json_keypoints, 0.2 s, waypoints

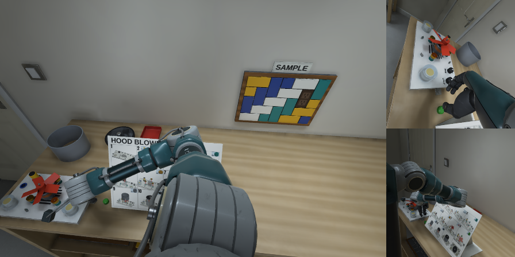R 491 -382 954, -5 -11 -99, 82 -57 2, 27, tips 15 26 125, 24 67 125, 6 68 126, -10 40 66, -21 39 59. Base. Head -83 43. Camera 62 -88 1629, 9 -73 -68, -99 -12 0
{"arm": {"points": [497.1, -368.6, 1073.3, 471.7, -368.4, 953.7, 510.3, -394.9, 954.7], "thumb": [15.0, 25.8, 124.7], "index": [23.5, 67.5, 125.5], "middle": [6.5, 67.8, 125.6], "ring": [-10.1, 40.3, 66.0], "little": [-20.9, 39.2, 59.3]}, "base": [0.0, 0.0, 0.000], "head": [-1.449, 0.747]}

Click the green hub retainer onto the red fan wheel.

{"arm": {"points": [481.4, -376.5, 1059.4, 455.0, -375.8, 940.0, 491.9, -404.5, 940.8], "thumb": [14.7, 26.3, 123.9], "index": [23.5, 67.7, 125.5], "middle": [6.7, 68.4, 124.8], "ring": [-10.1, 40.3, 66.2], "little": [-20.6, 39.3, 59.3]}, "base": [0.0, 0.1, 0.000], "head": [-1.448, 0.747]}
